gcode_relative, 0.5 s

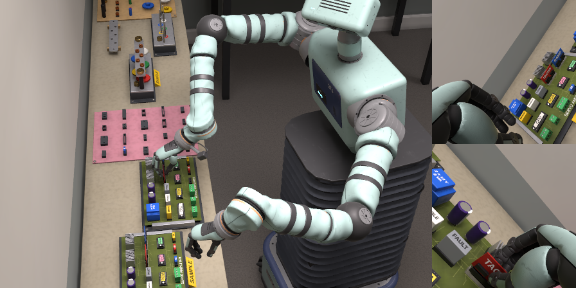R 606 -31 855, 10 -3 -99, 98 -19 10, 2, tips 13 34 104, 21 49 105, 6 48 105. L 618 417 1024, 0 0 -100, -90 44 0, 10, tips 13 -28 105, 18 -51 105, 4 -51 106. Base. Camera 868 1273 2160, -23 -71 -67, -95 31 0

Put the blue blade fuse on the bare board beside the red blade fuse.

T1 G91 G1 X11.0 Y-20.5 Z29.1 A0.1 B0.5 C0.0 S15.7
T1 M100 (thumb) -0.1 -7.4 0.3
T1 M100 (index) -1.0 3.5 -0.1
T1 M100 (middle) 0.0 4.8 0.0
T2 G91 G1 X-0.3 Y0.3 Z0.1 A0.0 B0.0 C0.0 S10.1
